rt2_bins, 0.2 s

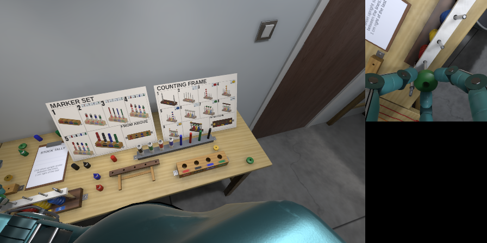R 529 378 969, 0 1 -100, -95 30 0, 28, tips 0 -22 152, 19 11 152, -20 11 152. Base. Head -35 52. Camera 91 -43 1526, 51 -35 -79, -57 -82 0

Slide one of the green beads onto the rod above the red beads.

0 129 128 124 128 128 128 233 128 128 128 128 128 128 128 128 128 128 128 128 128 128
